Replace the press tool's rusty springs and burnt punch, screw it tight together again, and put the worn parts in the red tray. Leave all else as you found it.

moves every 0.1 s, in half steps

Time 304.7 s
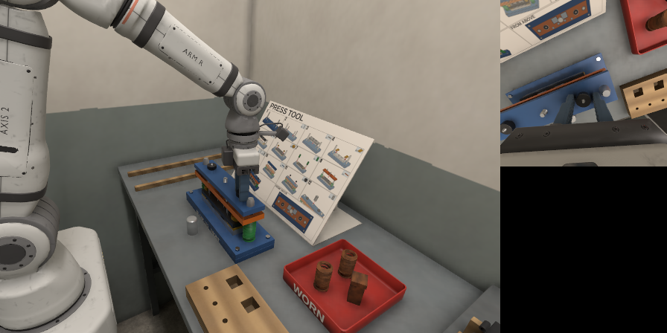C526 R498590393500600500524500403033e426486358

hold
R500500500
hold
hold
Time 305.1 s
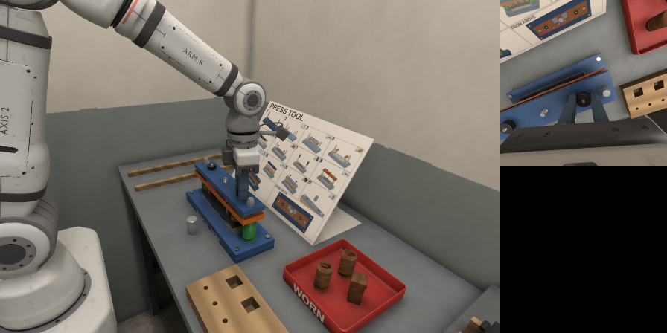C526 R498590393500600500524500403025e425486358

R500500500500508500500
R500500500500544500500
R500500500500584500500
R500500500500604500500
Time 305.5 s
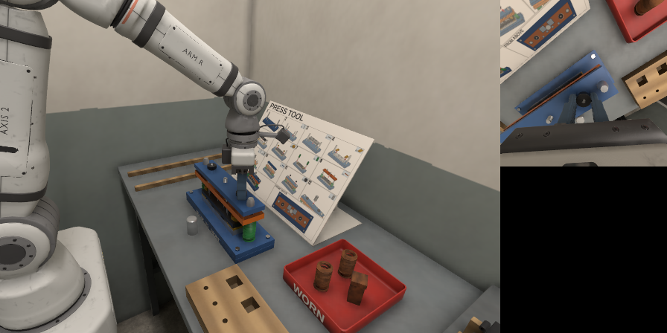C526 R498590393500600500493500400025e425486358

R501500498500608500500
R501500498500610500500
R501500498502610501500
R500500497502610501500
